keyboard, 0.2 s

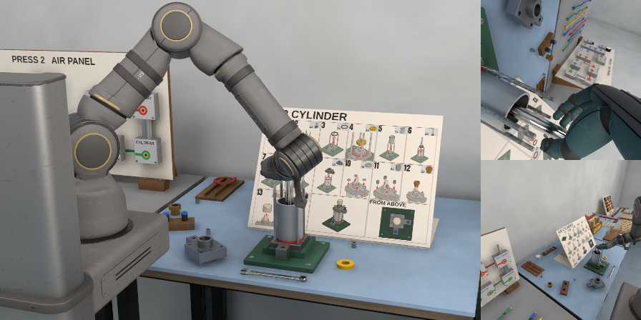R 88 438 1402, 45 47 76, -86 -1 51, 27, tips 13 19 104, 17 59 105, 3 59 105. Base. Camera 1414, -1 27 96, 100 2 0

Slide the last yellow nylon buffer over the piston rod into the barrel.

> z5 thumb 0 1 0
